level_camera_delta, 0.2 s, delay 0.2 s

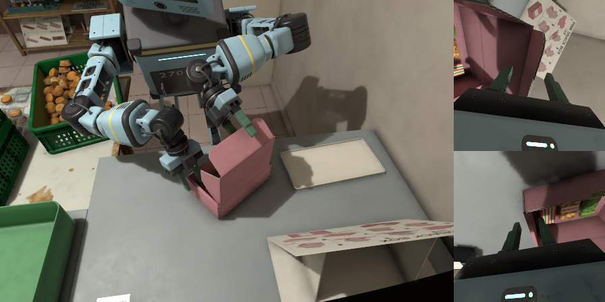R -119 723 493, 24 94 -25, 73 0 68, 36. L 38 560 522, 59 47 -65, 32 -88 -34, 66. Base. Camera 808, -2 76 65, 100 2 0

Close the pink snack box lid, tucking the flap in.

R441441487504500488500 L478458513518499517500 B500500500
